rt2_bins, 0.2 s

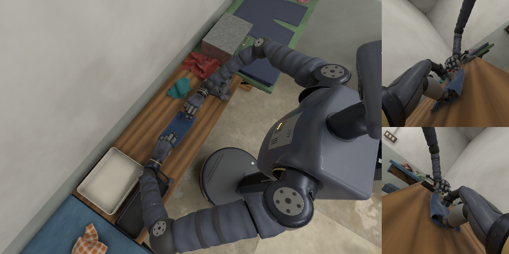R 477 -20 32, 3 74 -67, 2 67 74, 29, tips 15 25 124, 24 69 125, 7 69 125, -10 40 66, -21 39 59. L 478 135 45, 7 -77 -63, -5 63 -78, 29, tips 15 -25 124, 24 -69 126, 6 -69 125, -10 -40 66, -22 -39 59. Base. Camera 311 347 876, 14 -35 -92, -85 -52 7

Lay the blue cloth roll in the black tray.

0 129 130 128 128 128 128 178 128 128 128 128 128 128 128 128 128 128 128 128 128 128 128 128 127 128 128 128 128 177 128 128 128 128 128 128 128 128 128 128 128 128 128 128 128 128 128 128
